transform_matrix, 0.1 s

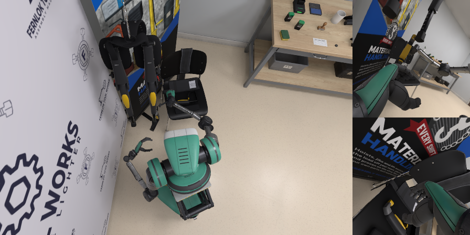R 749 -173 621, 7 -36 -93, 99 -7 10, 51, tips 15 13 125, 21 80 126, 4 80 125, -13 81 122, -28 83 109. L 391 160 659, -27 -93 -23, -89 34 -32, 62, tips 15 -9 124, 21 -85 125, 4 -85 125, -13 -86 122, -27 -88 109. Base. Camera -19 242 2409, 30 -20 -93, -39 -92 7
right matrix: 0.099 0.993 0.071 0.749 0.932 -0.068 -0.356 -0.173 -0.348 0.102 -0.932 0.621; gripper: 0.051; thumb: 0.015 0.013 0.125; index: 0.021 0.080 0.126; middle: 0.004 0.080 0.125; ring: -0.013 0.081 0.122; little: -0.028 0.083 0.109
left matrix: -0.372 -0.887 -0.272 0.391 -0.117 0.336 -0.935 0.160 0.921 -0.316 -0.229 0.659; gripper: 0.062; thumb: 0.015 -0.009 0.124; index: 0.021 -0.085 0.125; middle: 0.004 -0.085 0.125; ring: -0.013 -0.086 0.122; little: -0.027 -0.088 0.109
base: 0.000 0.000 0.000

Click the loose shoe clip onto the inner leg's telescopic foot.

right matrix: 0.144 0.989 -0.045 0.760 0.888 -0.149 -0.436 -0.182 -0.437 0.022 -0.899 0.568; gripper: 0.052
left matrix: -0.248 -0.895 -0.371 0.394 -0.047 0.393 -0.918 0.115 0.968 -0.211 -0.140 0.602; index: 0.021 -0.086 0.125
